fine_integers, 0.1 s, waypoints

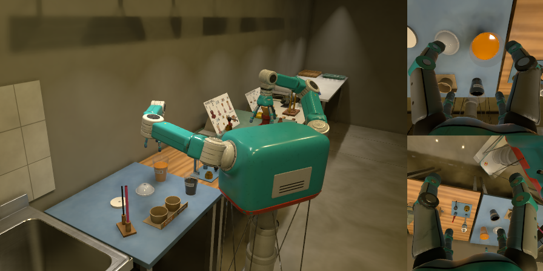R 284 -143 423, 0 0 -100, 0 100 0, 126, tips 0 -73 123, 72 0 123, 0 72 123, -72 0 123. L 577 316 232, -1 1 -100, 98 -21 -1, 120, tips 0 67 123, 66 0 123, 0 -66 123, -66 0 123. Base. Camera -958 837 930, 83 -43 -37, -45 -89 4
28355,-14286,42325,14,-31405,-3,12610,0,-7256,12322,7237,0,12328,0,7238,12328,-7240,0,12327,57735,31637,23181,-24399,-19650,39,11953,0,6662,12324,6629,0,12306,0,-6631,12305,-6627,0,12307,0,0,0

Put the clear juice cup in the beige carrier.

28321,-14173,42347,15,-31410,-3,12610,0,-7253,12323,7235,0,12329,0,7235,12329,-7235,0,12329,60318,30008,18745,-24331,-19801,-45,11993,0,6689,12245,6688,0,12281,0,-6688,12280,-6686,0,12281,3,7,-12
